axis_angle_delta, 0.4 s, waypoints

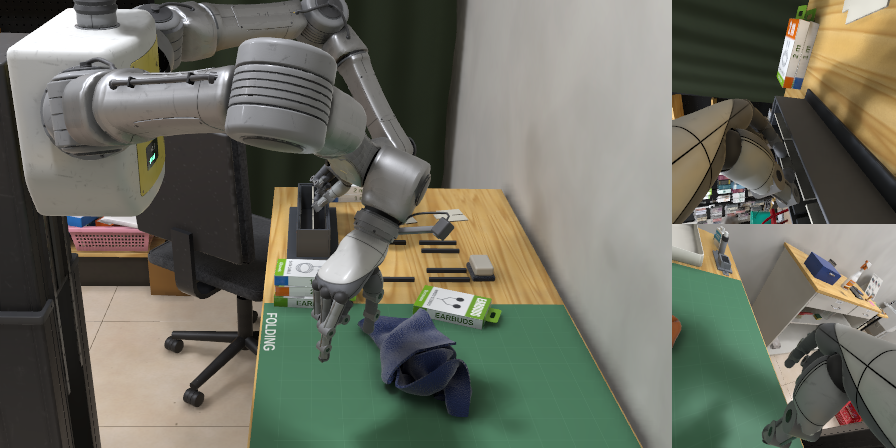R 446 -338 1014, -1 0 -100, -72 -70 1, 53, tips 11 4 134, 16 99 135, 7 47 80, -11 44 71. L 402 389 897, -66 8 -75, -5 -100 -6, 7, tips 17 -35 123, 19 -68 124, 7 -48 73, -11 -44 65. Base. Camera 387 -1277 1636, 4 90 -43, 100 -3 2

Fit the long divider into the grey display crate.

right position: 0.0 0.0 0.0; thumb: 0.0 0.0 0.0; index: 0.0 -0.1 0.0; middle: 0.0 0.0 0.0; ring: 0.0 0.0 0.0
left position: 0.0 0.0 0.0; rotation: -0.44 -0.90 0.00 0.1; gripper: 0.8; thumb: 0.0 0.1 0.0; index: 0.0 -0.1 0.0; middle: 0.0 0.0 0.0; ring: 0.0 0.0 0.0
base: 0.0 0.0 0.0
